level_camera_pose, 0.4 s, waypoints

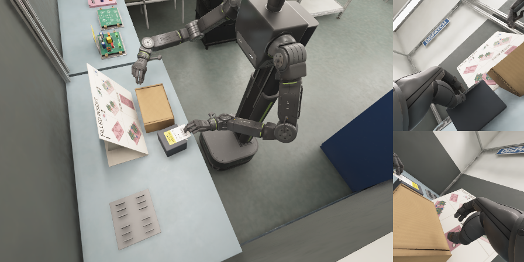R -239 837 781, -12 79 -60, -15 -61 -78, 33, tips 13 17 105, 20 62 105, 5 62 106, -8 34 55, -18 32 50. L 8 899 529, -81 53 -27, 50 85 17, 0, tips 13 -32 104, 20 -44 106, 5 -45 105, -8 -34 53, -17 -33 48. Base. Camera 1839, 6 86 51, 100 -7 0
R440709445488579440485439422033t500500500i500500500m500500500r500500500l500500500 L502725382419553473550585517000t500500500i500500500m500500500r500500500l500500500 B500500500

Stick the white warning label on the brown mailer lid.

Rt500500499l500500499 L507713385419553474550585517000t501492497i498507497m500505497r500500497l500500497 B500499500
